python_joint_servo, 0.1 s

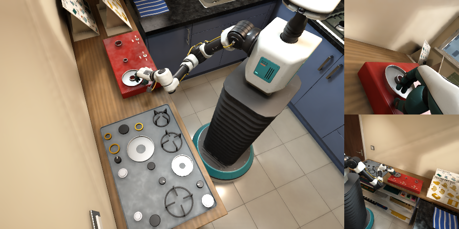R joints -8 40 108 -19 -94 84, 353 -552 997, 6 -36 -93, 18 -91 37, 16, tips 15 31 124, 23 62 125, 6 63 125, -10 40 62, -22 40 56. Torso joints 442. Base. Camera 780 115 1975, -35 -34 -87, -69 73 0
arm.servo_j([-0.133, 0.697, 1.881, -0.337, -1.640, 1.474])
arm.gripper.move(0.016)
arm.move_thumb(0.015, 0.031, 0.124)
arm.move_index(0.023, 0.062, 0.125)
arm.move_middle(0.006, 0.063, 0.125)
arm.move_ring(-0.010, 0.040, 0.062)
arm.move_little(-0.022, 0.040, 0.056)
torso.move(0.442)
base.move(0.000, 0.000, 0.000)

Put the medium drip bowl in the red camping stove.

arm.servo_j([-0.125, 0.733, 1.945, -0.299, -1.679, 1.442])
arm.gripper.move(0.022)
arm.move_thumb(0.014, 0.026, 0.125)
arm.move_index(0.024, 0.063, 0.125)
arm.move_middle(0.006, 0.064, 0.125)
arm.move_ring(-0.010, 0.040, 0.063)
arm.move_little(-0.021, 0.039, 0.060)
